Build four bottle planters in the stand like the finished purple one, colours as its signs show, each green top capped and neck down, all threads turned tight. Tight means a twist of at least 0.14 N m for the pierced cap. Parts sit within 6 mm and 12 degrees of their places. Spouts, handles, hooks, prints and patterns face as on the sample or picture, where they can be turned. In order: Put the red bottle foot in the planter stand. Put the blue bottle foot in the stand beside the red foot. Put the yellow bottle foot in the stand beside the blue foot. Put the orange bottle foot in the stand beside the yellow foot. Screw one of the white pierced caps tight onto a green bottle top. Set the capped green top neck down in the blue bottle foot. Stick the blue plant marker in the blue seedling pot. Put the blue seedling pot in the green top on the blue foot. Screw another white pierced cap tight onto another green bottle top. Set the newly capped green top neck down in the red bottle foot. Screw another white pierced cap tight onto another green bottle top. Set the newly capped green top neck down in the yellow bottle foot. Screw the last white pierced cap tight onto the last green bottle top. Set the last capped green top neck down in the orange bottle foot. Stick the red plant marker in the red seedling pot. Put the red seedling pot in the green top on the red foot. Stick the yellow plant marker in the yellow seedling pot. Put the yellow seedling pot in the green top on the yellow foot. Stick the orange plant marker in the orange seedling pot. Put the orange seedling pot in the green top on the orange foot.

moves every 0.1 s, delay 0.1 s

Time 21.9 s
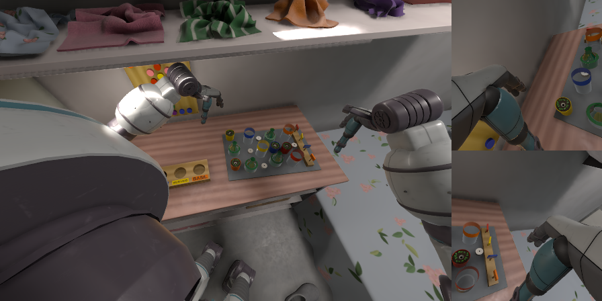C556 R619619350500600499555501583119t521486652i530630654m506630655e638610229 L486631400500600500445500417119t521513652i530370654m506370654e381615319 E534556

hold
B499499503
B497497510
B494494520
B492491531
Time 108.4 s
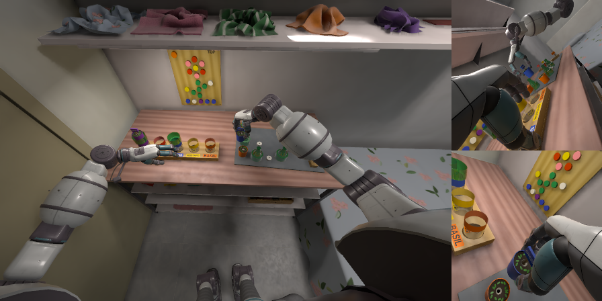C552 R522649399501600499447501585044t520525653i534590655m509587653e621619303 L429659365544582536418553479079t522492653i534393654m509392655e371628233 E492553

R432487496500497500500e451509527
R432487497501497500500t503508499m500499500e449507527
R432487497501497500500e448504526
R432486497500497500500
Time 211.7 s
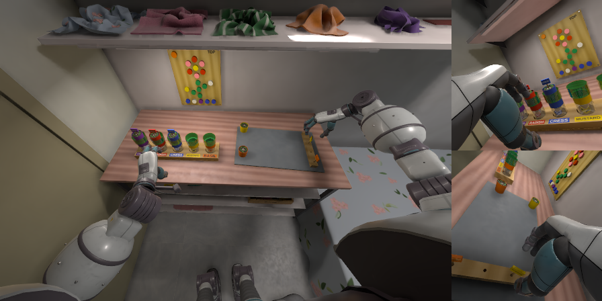C552 R631659407500600500408500538057t522519654i534596655m509597654e648598291 L433639344492583556537554425080t521492653i533393654m509392655e378633203 E492553

R499521501t500511500i500489500m500489500
R499520500t500511500i500489500m500489500
R500516500t500510500i500493500m500493500
R500510500t500504500i500494500m500495500
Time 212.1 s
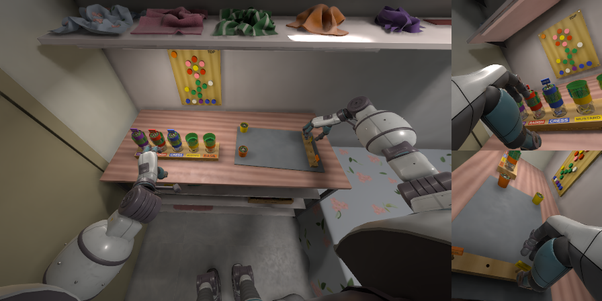C552 R631667407500600499407501538030t522532654i534583655m509583655e646601292 L433639344492583556537554425080t521492653i533393654m509392655e378633203 E492553

R500506500t500504500m500496500
Rt500501499i500497499m500498500
Rt500502500m500499500
Rm500499500
Rt500501500i500499500m500498500
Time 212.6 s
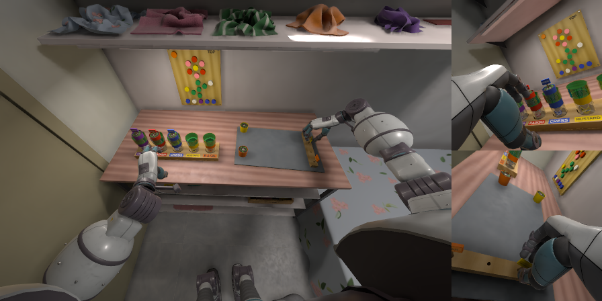C552 R631669407500600499407501538021t522537654i533577654m509579655e645602293 L433639344492583556537554425080t521492653i533393654m509392655e378633203 E492553

Rt500505500i500497501m500495500
Rt500506500m500495500
Rt499506500i500495500m500495500
Rt499506500i500494500m500495500
Rt500506500i500494500m500495500
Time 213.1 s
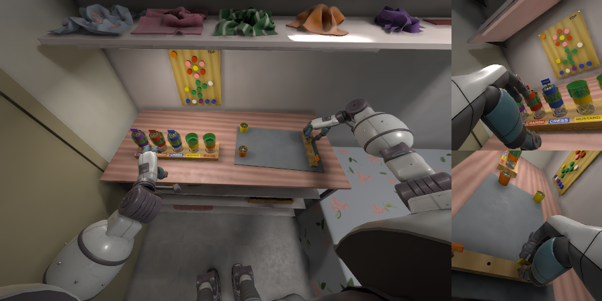C552 R631669407500600499407501538011t522542654i534574655m509573655e645602293 L433639344492583556537554425080t521492653i533393654m509392655e378633203 E492553

Rt500506500i500494500m500495500
Rt500501500m500494500
Rt501509497i499495498m500496498
Rt502518493i498492496m499494495
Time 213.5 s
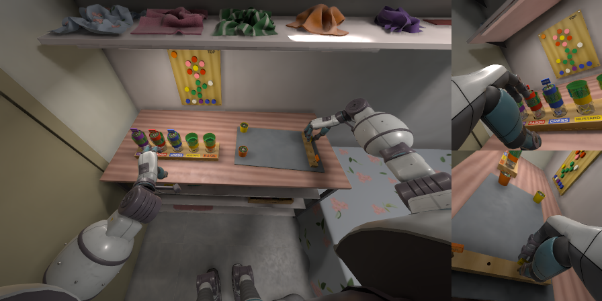C552 R631669407500600499407501538003t521546654i534569656m509569655e645602293 L433639344492583556537554425080t521492653i533393654m509392655e378633203 E492553

R500499500t503526489i498490495m499492494
R500492500t503523491
R499484500i498489496m499489495
R492474503500501501500
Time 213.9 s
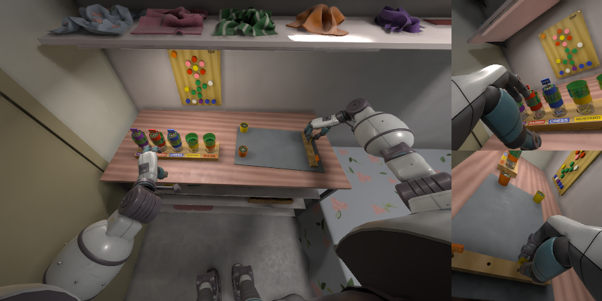C552 R631668407500600499407501538000t521548653i534569654m509569654e645602292 L433639344492583556537554425080t521492653i533393654m509392655e378633203 E492553

R482470506500503501500
R464475513501505500500
R447486518501507500500e493505506
R436494520501508501500e486510510
